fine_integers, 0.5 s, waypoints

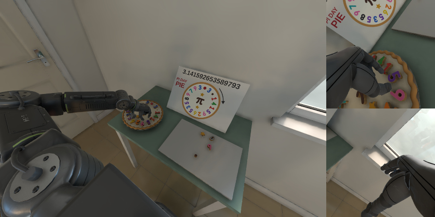R 522 -317 328, 0 0 -100, 100 0 0, 81, tips 13 -10 103, 18 89 104, 3 90 105, -11 90 102, -24 88 86. L 429 383 87, 0 1 -100, -95 32 0, 13, tips 13 -22 104, 13 -57 106, 5 -36 62, -8 -33 56, -18 -33 50. Base. Camera 120 47 588, 59 41 -69, 57 -82 0
52157,-31743,32806,-22222,-22203,43,8060,1254,-1037,10328,1775,8900,10427,331,8963,10528,-1054,8991,10218,-2366,8785,8576,42916,38254,8707,-18362,25445,103,1273,1297,-2150,10428,1299,-5727,10559,545,-3638,6194,-802,-3340,5570,-1766,-3287,4968,0,0,0

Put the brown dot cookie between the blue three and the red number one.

52161,-31779,32792,-22215,-22199,38,8060,1252,-1034,10329,1776,8898,10428,330,8961,10528,-1056,8989,10218,-2367,8783,8577,42379,16593,8745,-18374,25467,14,1325,1296,-2143,10427,1295,-5701,10558,540,-3658,6182,-803,-3346,5580,-1747,-3287,4984,-8,9,0
